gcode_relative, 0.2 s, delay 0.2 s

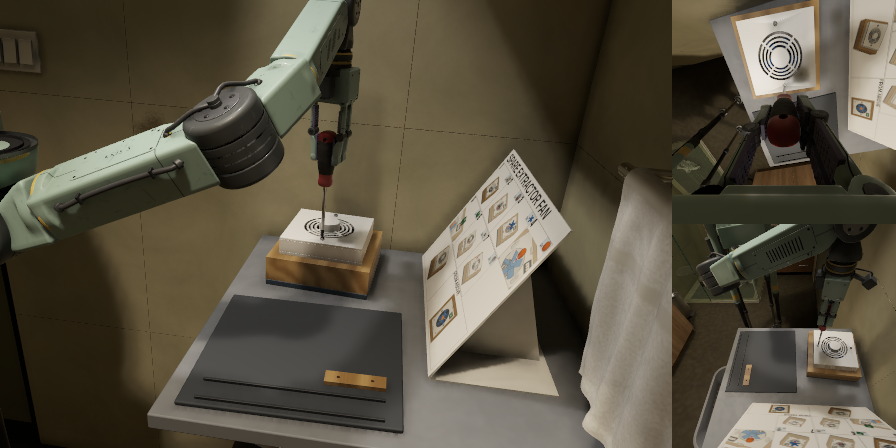R 717 158 269, 0 0 -100, 83 -56 0, 31. Base. Camera 496 -749 522, 24 89 -39, 97 -23 7

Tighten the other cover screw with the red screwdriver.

G91 G1 X-1.2 Y-0.1 Z-0.3 A0.2 B-0.1 C25.2 S19.7
